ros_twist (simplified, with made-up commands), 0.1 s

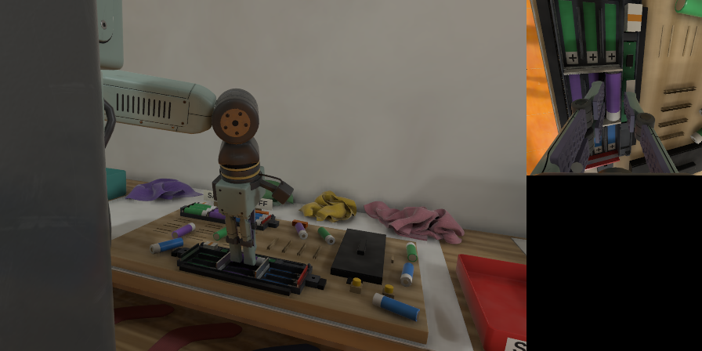R 643 -40 59, 28 -2 -96, 96 -9 28, 23. Base. Camera 66 -214 316, 95 25 -20, 26 -96 5

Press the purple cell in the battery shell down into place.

twist: {linear: {x: -0.029, y: 0.004, z: 0.014}, angular: {x: 0.07, y: 0.79, z: -0.01}}
gripper: {position: 0.023}
cmd_vel: {linear: {x: 0.000, y: 0.000}, angular: {z: 0.00}}
